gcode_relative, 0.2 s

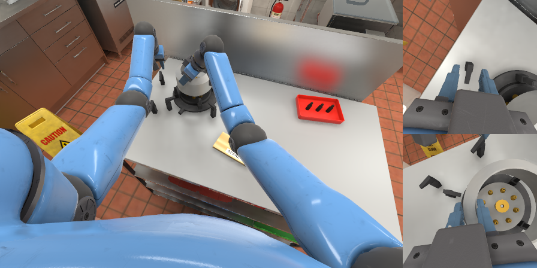R 666 206 1070, 18 52 -84, 95 -32 0, 27. L 779 377 1024, 34 10 -93, 28 -96 0, 38. Base. Camera 97 14 1606, 50 11 -86, 21 -98 0

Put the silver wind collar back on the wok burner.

T1 G91 G1 X-0.1 Y0.4 Z-15.9 A0.2 B0.1 C0.0 S21.3
T2 G91 G1 X2.4 Y0.4 Z-11.0 A1.9 B-6.9 C-0.1 S38.4
